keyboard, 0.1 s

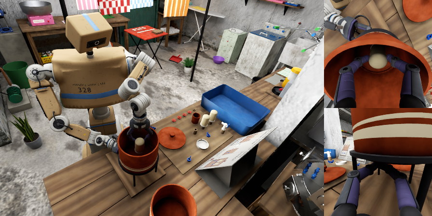R -70 803 554, 90 -17 -41, -41 2 -91, 0, tips 0 -7 145, 0 7 146. L -51 683 546, 0 100 0, 100 0 9, 39, tips 0 28 145, 0 -27 145. Base. Camera 907, 6 65 76, 100 -9 0

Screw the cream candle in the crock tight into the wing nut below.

L> e9 x15 thumb 0 4 1 index 0 -6 2
